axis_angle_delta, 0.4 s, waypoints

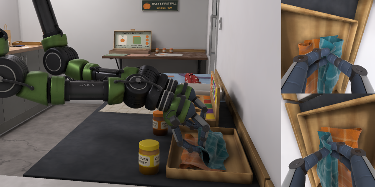R 698 -72 62, 54 0 -84, -84 1 -54, 0, tips 0 -6 141, 12 7 144, -12 13 147. L 700 122 63, 54 0 -84, 84 0 54, 0, tips 0 6 142, 12 -4 145, -12 -6 144. Base. Camera 675 -931 399, -16 96 -21, 99 16 0

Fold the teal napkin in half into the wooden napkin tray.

right position: -2.0 0.0 -2.0; rotation: 0.01 -1.00 0.03 2.4; thumb: 0.0 1.0 -0.4; index: 0.0 -0.8 -0.3; middle: 0.0 -1.6 -0.7
left position: -2.0 -0.1 -1.9; rotation: -0.11 -0.99 -0.01 2.4; thumb: 0.0 -1.1 -0.5; index: 0.0 1.3 -0.6; middle: 0.0 0.9 -0.4
base: 0.0 0.0 0.0
